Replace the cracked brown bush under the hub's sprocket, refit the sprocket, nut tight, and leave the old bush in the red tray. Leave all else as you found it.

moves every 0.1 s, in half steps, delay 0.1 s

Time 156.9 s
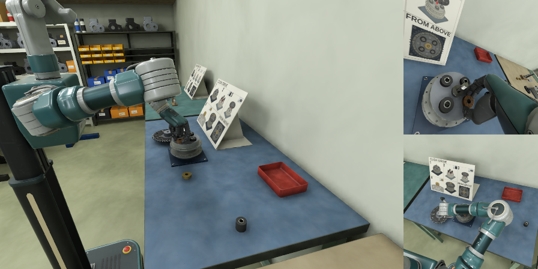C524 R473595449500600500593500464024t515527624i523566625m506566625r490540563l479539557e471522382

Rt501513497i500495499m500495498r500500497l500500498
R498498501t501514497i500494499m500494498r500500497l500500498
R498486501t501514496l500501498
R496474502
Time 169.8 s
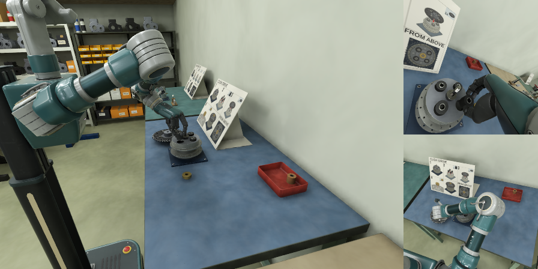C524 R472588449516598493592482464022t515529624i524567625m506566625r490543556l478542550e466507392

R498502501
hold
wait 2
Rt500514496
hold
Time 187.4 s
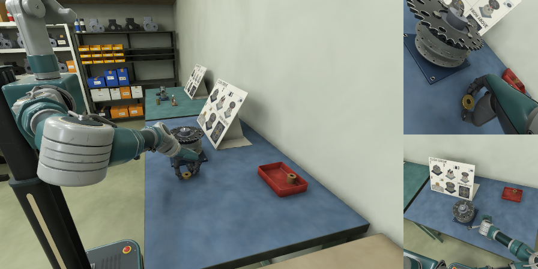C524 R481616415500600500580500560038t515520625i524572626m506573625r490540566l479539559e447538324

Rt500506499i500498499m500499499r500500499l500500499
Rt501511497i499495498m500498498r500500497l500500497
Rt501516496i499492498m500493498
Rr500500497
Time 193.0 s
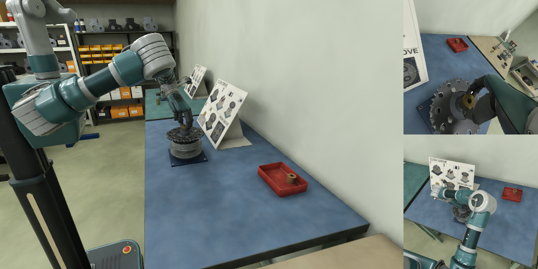C524 R478583457500600500549500413029t515525624i524568625m506569624r490543556l478542551e465509401

R497504499500618500500
R497504499500620500500
R497504499501620502500
R497504499501620502500
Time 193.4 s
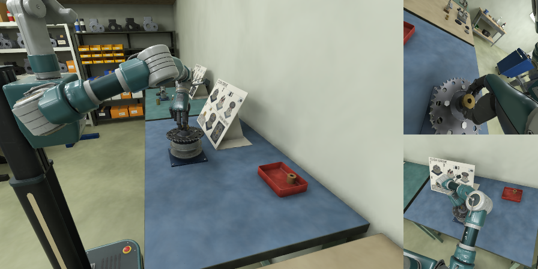C524 R478583458501600500470500405029t515525624i524568625m506569624r490543556l478542551e466516407

R497504499501618502500
R497502499501620502500
R497502499503620501500
R497502499503620501500e511500419
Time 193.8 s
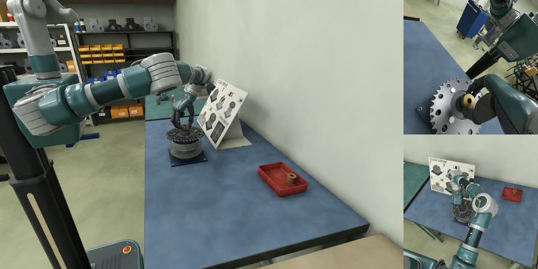C524 R478583457501600499410500456029t515525624i524568625m506569624r490543556l478542551e469520401

R497502499503618501500
R497502499503620501500
R497502499503620501500
R497502499503620501500e480470400
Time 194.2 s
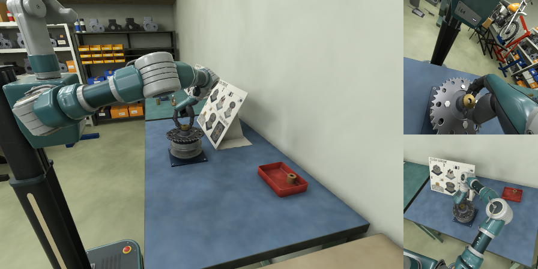C524 R478583457501600499406501535029t514525624i524568625m506569624r490543556l478542551e470519383

R497502499503618501500
R498502501503618501500t503513497i499494499m500495499
R498500501503604501500t501505499i500498500m500498500
R496500502503582501500t500499500i500501500m500501500
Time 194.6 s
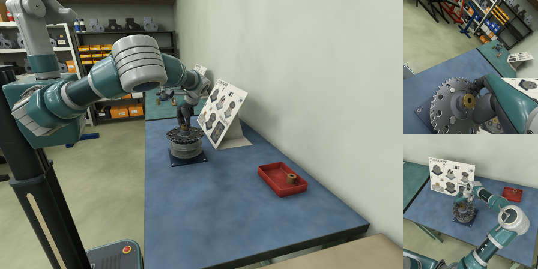C524 R478583457500600499460500592029t514525624i524568625m506569624r490543556l478542551e465511366

R496500502502550499500t500498500
Rt501498500i500502500m500501500
R500500500t501498500i500502500m500502500
Rt500494500i500505500m500505500r500499501l500500501
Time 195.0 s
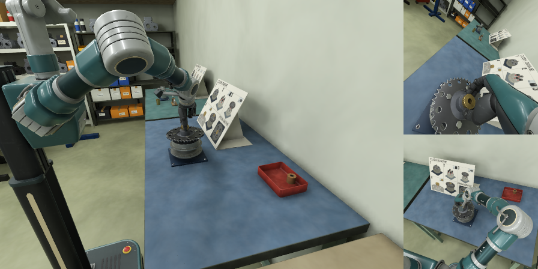C524 R478583457500600500489500599033t514523624i524570625m506571624r490543556l478542551e460501363

Rt500495500i500505500m500506500r500497503l500498504
Rm500504501r500497504l500499503
Rt501499500m500501501r500499506l500499504
R496500502500492500500i500501500r500500504
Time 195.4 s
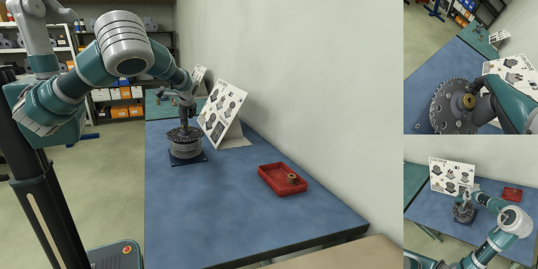C524 R478584457500600500488500599043t514518624i524575625m506577625r490540559l478541554e460501363

R496500502500468500500r500500503l501498504
R498500501498440501500r500500502
R499500503497412499500r500500502l501499503
R499500503499392498500r500500502
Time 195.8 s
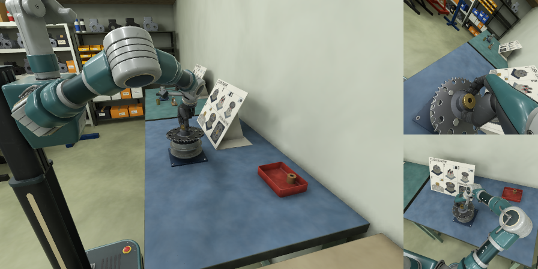C524 R478584457500600500462500592043t515518624i524576625m506576625r490540564l479539558e463507363

R495500504500384500500r500500502e533550581
R494500502498382501500l500500501
R494500502498382501500
R496500502497382499500
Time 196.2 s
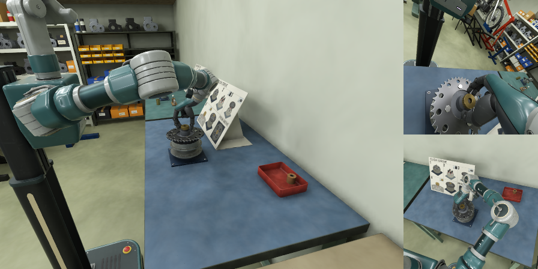C524 R478584457500600500407500537043t515518624i524576625m506576625r490540566l479539559e469518377

R498500501497382499500
R496500502497382499500
R496500502497382499500
R496498502498382496500e486488567
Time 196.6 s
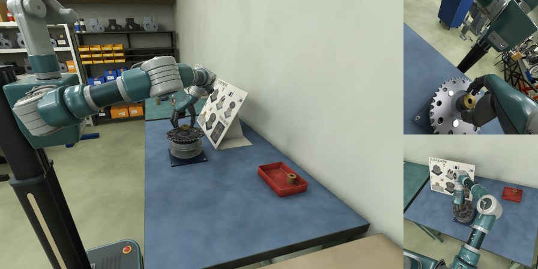C524 R478584457499600501409499459043t515518624i524576625m506576625r490540566l479539560e470522396

R496498502498382496500e478464555
R496498502498382496500e476454541
R496498502498382496500
R498500501499382498500
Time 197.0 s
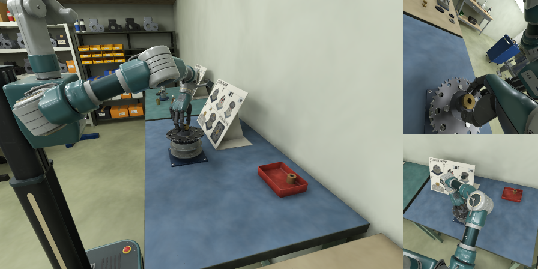C524 R478584457499600501467500406043t515518624i524576625m506576625r490540566l479539560e467516406

R498500501499382498500
R498498501499382498500e494466472
R498498501499382498500
R498498501499382498500
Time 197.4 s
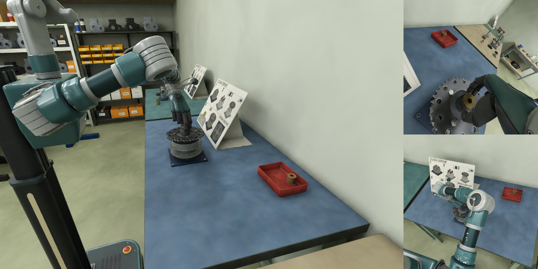C524 R478584457500600500547501411043t515518624i524576625m506576625r490540566l479539560e465510403

R498498501499382498500
R496498500499384498500
R496498500499384498500
R498498501500384500500
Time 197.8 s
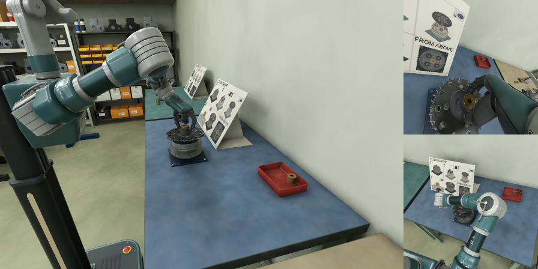C524 R478584457500600500596500473043t515518624i524576625m506576625r490540566l479539560e465506390

R498498501500382500500
R498500501500386500500t500504500i500496500m500496500
R497500499502392499500t500510500i500490500m500490500
R500500500502400499500t500503500i499499500m500499500e484520422
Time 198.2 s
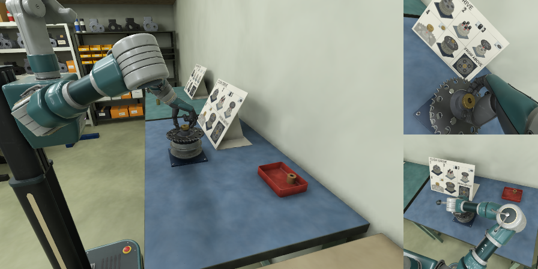C524 R478583457500600499587501550040t515519624i524574625m506574625r490540566l479539560e465510368

R500500500502410499500i500499500m500499500
R499500503500426500500t500501500i499498500m500498500
R499500503501472502500t501509498i500493499m500494498r500500499l500500499
R499500503501526502500t501515497i499491499m500491498r500500497l501500497
